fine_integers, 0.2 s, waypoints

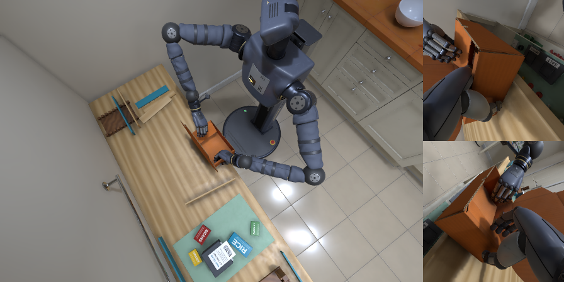R 461 -52 866, 41 15 -90, -6 99 14, 44, tips 15 19 124, 21 77 125, 4 78 125, -12 78 122, -28 80 109. L 469 165 820, 56 -3 -83, 15 99 7, 3, tips 16 -36 124, 20 -55 124, 4 -54 124, -12 -51 121, -27 -52 109. Base. Camera 610 376 1995, -14 -28 -95, -82 58 -5
46051,-5234,86620,-397,27113,2092,4353,1498,1902,12419,2061,7716,12510,413,7793,12522,-1244,7797,12199,-2769,7975,10935,46874,16539,81968,2220,25405,282,343,1623,-3615,12350,2002,-5548,12443,374,-5368,12401,-1184,-5101,12132,-2725,-5218,10889,0,0,0

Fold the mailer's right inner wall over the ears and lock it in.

46244,-5221,86321,-353,27180,2038,5399,1498,1302,12419,2153,8261,12546,408,7905,12550,-1241,7906,12196,-2764,8146,10930,46917,16865,80877,2272,25510,436,0,1831,-6392,11048,1989,-4055,11821,406,-4895,12127,-1140,-4789,11985,-2720,-5160,10868,2,0,-1
